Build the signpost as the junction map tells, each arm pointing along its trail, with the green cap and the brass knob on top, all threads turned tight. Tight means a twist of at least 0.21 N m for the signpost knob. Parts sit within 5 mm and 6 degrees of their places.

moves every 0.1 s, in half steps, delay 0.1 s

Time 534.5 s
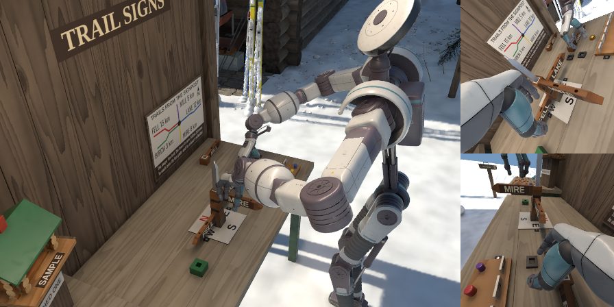C533 R518814681532590469430501429037t521518653i521597655m509554593e614733757 L489774579488599491556499417063t522484653i530401655m506401655e555681465

R465524476497466495500 L465536492508462494500
R472526479497470493500 L469540493508460494500
R482524488497478495500 L475544494507460495500
R492518492498484498500 L478546497507462495500
R496510499500492498500 L486546499507464495500
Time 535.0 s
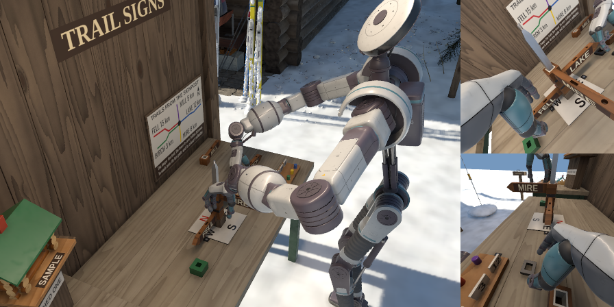C533 R511820676543587475450500413037t521518653i521597655m509554593e598738744 L481785577497600495582500442063t522484653i530401655m506401655e549686469

L490542500507466497500e478514517
L496536501506472499500e482512514
L496526499504480499500
L500516498502490498500
L500504500
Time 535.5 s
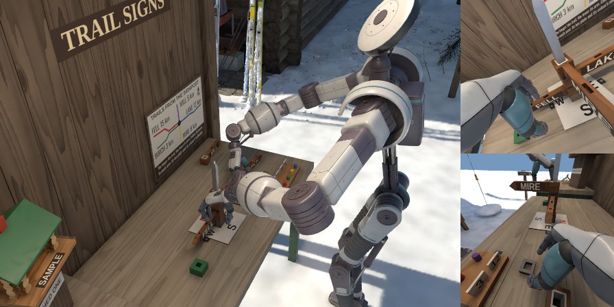C533 R511821676544586476452501412037t521518653i521597655m509554593e597738743 L480794577500600500593500464063t522484653i530401655m506401655e546689472

hold
hold
R505506497
R508512494
R512520492e504504501
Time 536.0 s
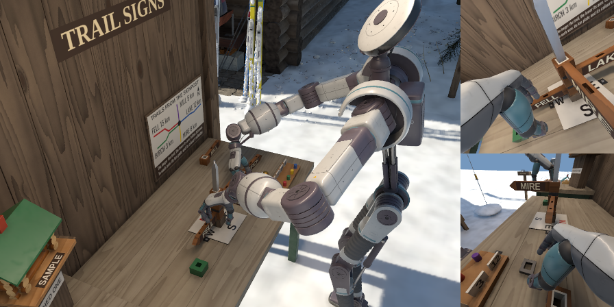C533 R511822675544586476452501412037t521518653i521597655m509554593e597738743 L480794577500600500593500464063t522484653i530401655m506401655e546689472

R512522492
R512520492
R510520492
R507516495
R505512497
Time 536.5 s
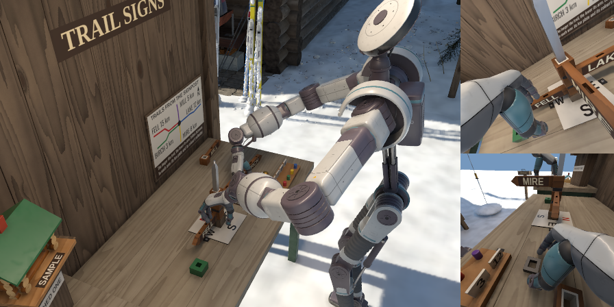C533 R514827673544586476452501412037t521518653i521597655m509554593e599740742 L480794577500600500593500464063t522484653i530401655m506401655e546689472

hold
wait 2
Rt500504500i500496500
Rt500505500i500495500
Rt500505500i500495500
R502502500t500505500i501494500
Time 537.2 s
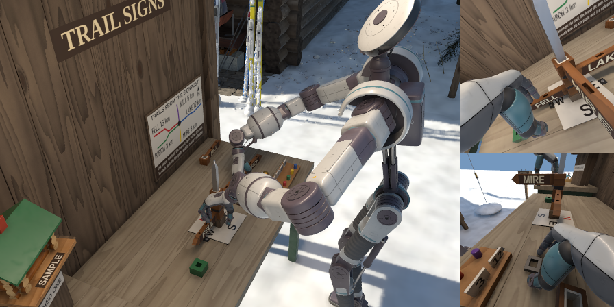C533 R515828673544586476452501412032t522522653i522594655m509554593e599741742 L480794577500600500593500464063t522484653i530401655m506401655e546689472

Ri501494500
Rt499504500i500494500
Rt499504500i500494500
Rt499505500i500494500
Rt499505500i501493500
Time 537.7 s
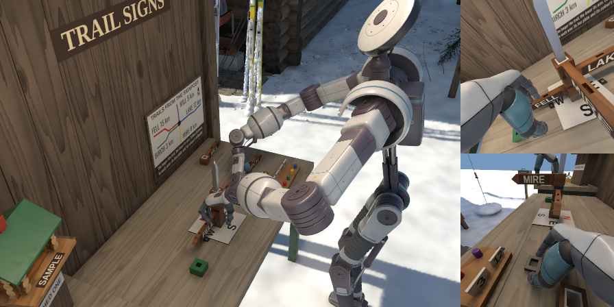C533 R515828673544586477452501412025t522525654i522586655m509554593e599741742 L480794577500600500593500464063t522484653i530401655m506401655e546689472

Rt499506500i501493500
Rt500505499i501495499m500500499
Rt500512497i501489497m500500496
Rt501519495i503483494
Rt501521495i503482494m500500496
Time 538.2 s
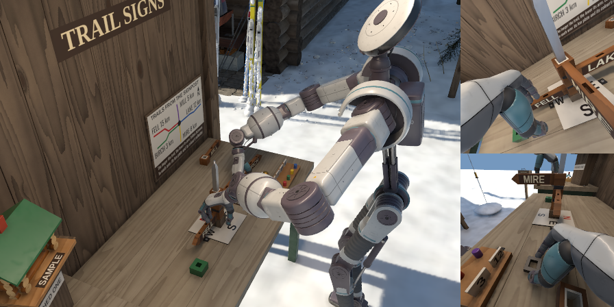C533 R515828673545586477452501412021t522527653i523582655m509554590e599741742 L480794577500600500593500464063t522484653i530401655m506401655e546689472

R500500500t501521496i503481495m500500496
R500494500t500518497i502484496m500500496
R500486500t500512498i501490498m500500496
R500478500t500509498i501491498m500500496
R506472493500506500500m500500496
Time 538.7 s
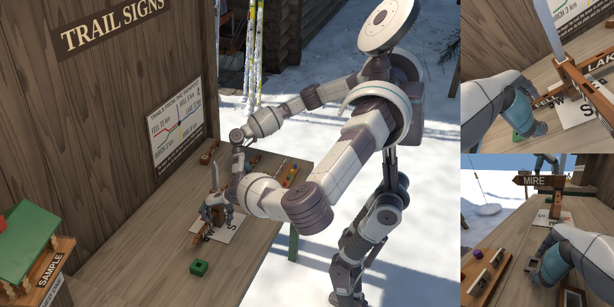C533 R515825673544587476452501412021t521527653i523583655m509555584e599740743 L480794577500600500593500464063t522484653i530401655m506401655e546689472

R514466483500514500500t501510498m500500496
R526456465500524500500m500500496e545480545
R538448449500532500500t501511498i501489497m500501497e556476552
R544442440500536500500t502513498i502488497e560474553
R543440436498538502500t502515497i502486496e555474547
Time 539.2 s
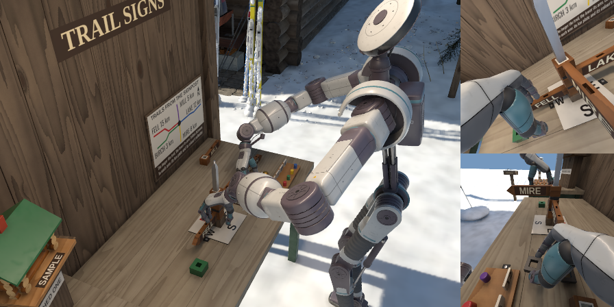C533 R522814663538587469434502425021t522527653i523582655m509555579e610735754 L480794577500600500593500464063t522484653i530401655m506401655e546689472

R540438433498538502500t502517497i502484496
R535436434498538500500t502519496i503482495
R532436433498538500500t502521496i503481495
R527434434498540500500
R523432434498538500500
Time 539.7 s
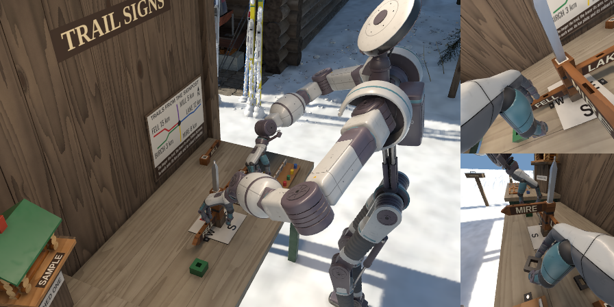C533 R530798646525587458413501451020t522528653i523583655m509556579e618727762 L480794577500600500593500464063t522484653i530401655m506401655e546689472

R517428434498538500500
R508428438498538500500
R499426440498540500500
R490424444500540500500
R481422447500540500500
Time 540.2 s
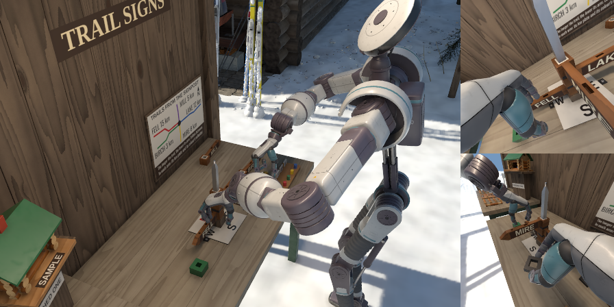C533 R531779630510586451401501483020t522528653i523583655m509556579e618736757 L480794577500600500593500464063t522484653i530401655m506401655e546689472

R472420451500538500500
R463424455500538500500
R455426463502538500500e424516440
R447428470502538500500e418506438
R440430476502538500500e414498435
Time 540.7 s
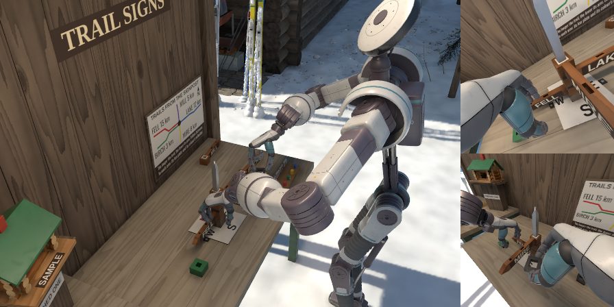C533 R519757619490586450402501520020t522528653i523583655m509556579e602742743 L480794577500600500593500464063t522484653i530401655m506401655e546689472

R433436481500538500500e415494433
R427440486500536498500
R419440494502528498500
R412444500502518500500
R404448507502510500500t502517496i502483495e443458471
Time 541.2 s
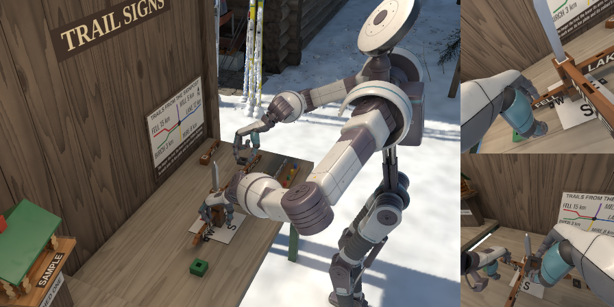C533 R501743617479586454409501542020t522528653i523583655m509556579e583738729 L480794577500600500593500464063t522484653i530401655m506401655e546689472

R408460510t503519496i503481495e453456481
R415468513i503480494
R435484514
R455498510
R474504506
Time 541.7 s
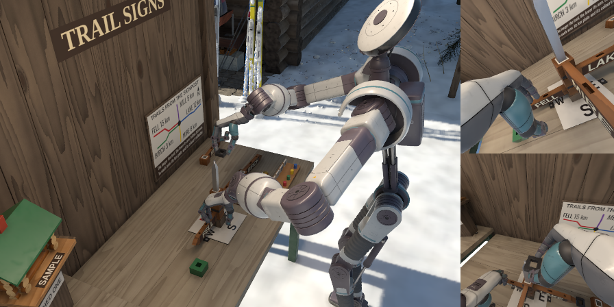C533 R482736620479587455410501544020t523528653i523582655m509556579e575731725 L480794577500600500593500464063t522484653i530401655m506401655e546689472

Rt501514497i502486497
Rt500509498i501491498 L500500500
hold
hold
hold
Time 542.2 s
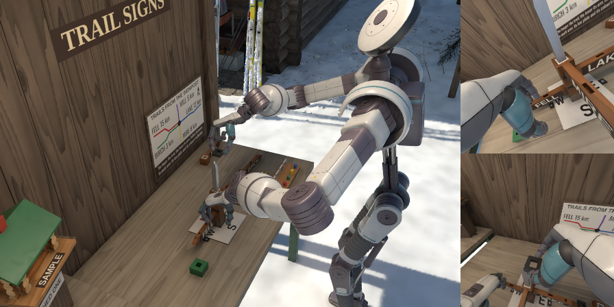C533 R481737620479587455410501544021t523528653i523583655m509556579e575731724 L480794577500600500593500464063t522484653i530401655m506401655e546689472

R494502490
R486506480502500502500
R483508474
R483510476e486498482
R486510480
R491514488
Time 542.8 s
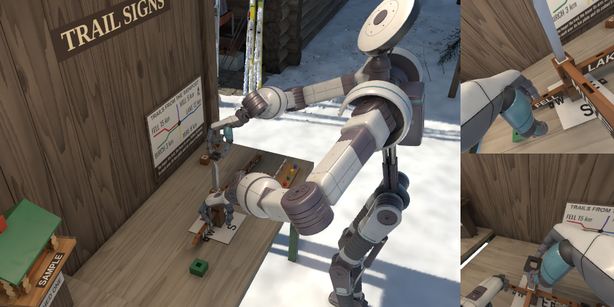C533 R477738615478587455410500544021t523528653i523583655m509556579e572731720 L480794577500600500593500464063t522484653i530401655m506401655e546689472

R497524493
R500534498500500502500
R500538502
R500536502
R500530500e508508502
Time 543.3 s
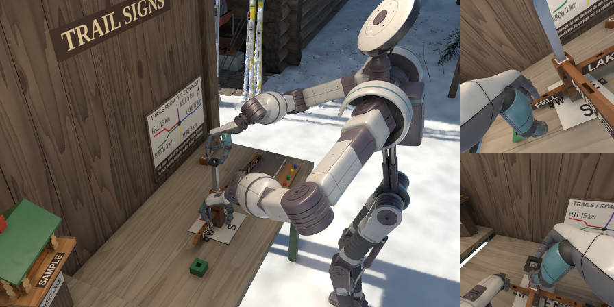C533 R477746614477586455410499544021t523528653i523583655m509556579e574736719 L480794577500600500593500464063t522484653i530401655m506401655e546689472

R500524500
R500520500
R500526500
R500532500
R500538502
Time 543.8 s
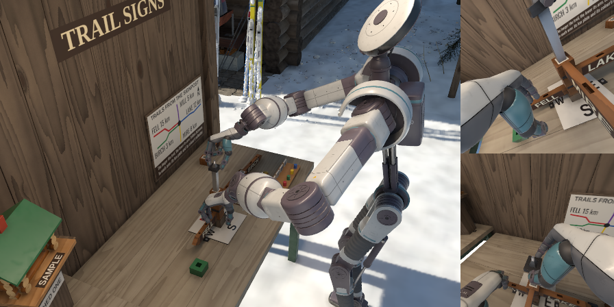C533 R477752614477586455410499544021t523527653i523583655m509556579e576738719 L480794577500600500593500464063t522484653i530401655m506401655e546689472

R500546502
R500554500e515520499
R500566500e518522500
R500572502e521528497
R500570500e522528495
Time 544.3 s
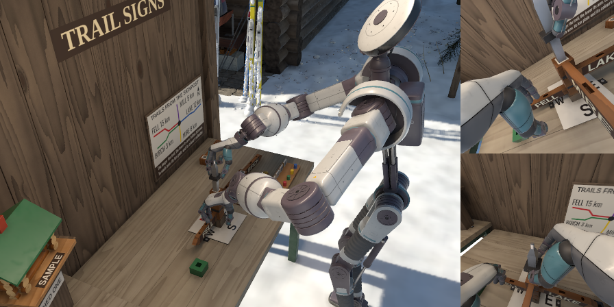C533 R477768614477587455410499544021t523527653i523583655m509556579e580744719 L480794577500600500593500464063t522484653i530401655m506401655e546689472

R500562500t500511498i501490498
R500544502t501513498i502488497
R502532502t500510498i501491498
R500518500
R500510500t500512498i501489497
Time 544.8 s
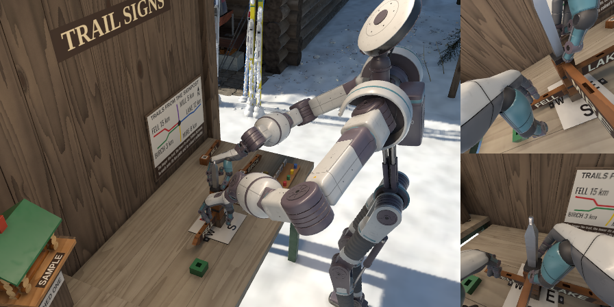C533 R477778614477586455410499544021t523527653i523583655m509556579e584749717 L480794577500600500593500464063t522484653i530401655m506401655e546689472

R500508502t500511498
Rt500513498i501488497
Rt500515497i502486497
Rt500517497i502485496
Rt500513498i502488497
R500506500t500504499i501496499
R500504500t500499500i500501500
hold
